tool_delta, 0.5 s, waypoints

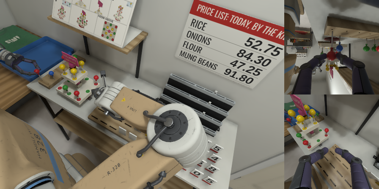R -104 546 459, -20 64 74, 97 0 26, 17, tips 0 -17 146, 0 17 146. L -522 665 654, 90 36 -23, 23 5 97, 22, tips 0 19 146, 0 -19 146. Base. Camera 1617, 9 77 63, 99 -12 0

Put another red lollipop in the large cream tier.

R500500500500500500501t500500500i500500500 L425467580500500500485t500491497i500514495 B500500500
